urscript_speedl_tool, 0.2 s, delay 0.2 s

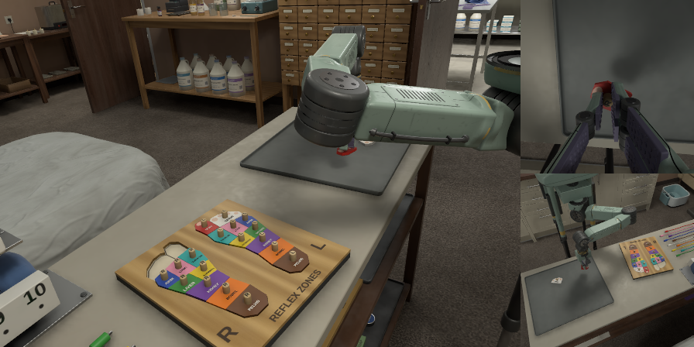R 186 415 913, 0 100 0, 44 0 90, 10. Base. Camera 503, -3 47 88, 100 7 0

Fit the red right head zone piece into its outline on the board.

speedl(in_tool([0.074, -0.256, 0.000, -0.04, -0.01, 0.70]), a=5)
rq_move(255)
set_base([0.000, 0.000, 0.00])
